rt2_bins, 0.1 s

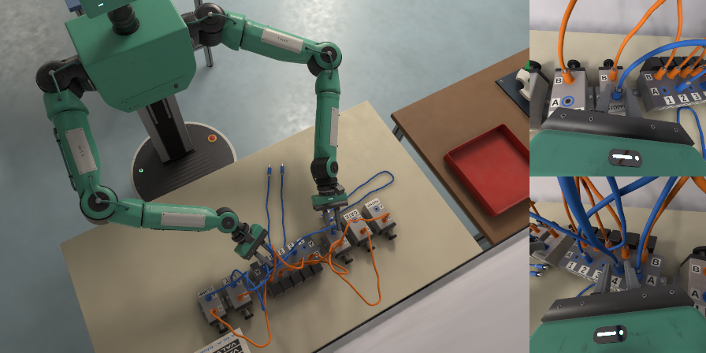R 788 101 71, 74 39 -54, 46 -89 -1, 24. L 793 337 70, 81 -24 -53, -28 -96 0, 24. Base. Camera 1057 -62 1389, -37 20 -91, 47 88 -1

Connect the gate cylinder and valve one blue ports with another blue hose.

0 120 123 134 128 128 128 198 119 130 134 128 128 128 199 128 128 128
